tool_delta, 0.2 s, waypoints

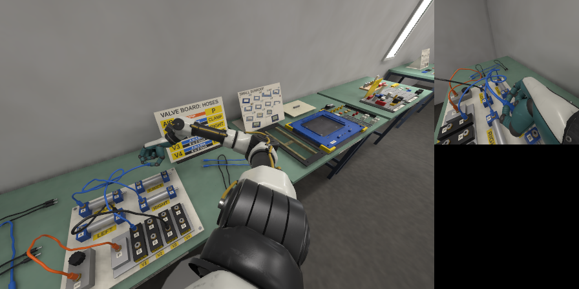R -277 466 397, -22 72 -66, -97 -9 23, 1, tips 18 35 105, 18 57 108, 6 45 62, -10 42 56, -22 42 51. Base. Head -64 40. Camera 662, 0 65 76, 100 -1 0

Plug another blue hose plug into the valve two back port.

R529471517508526508499t502519488i504480486m500499501r500499500l501499501 B500500500
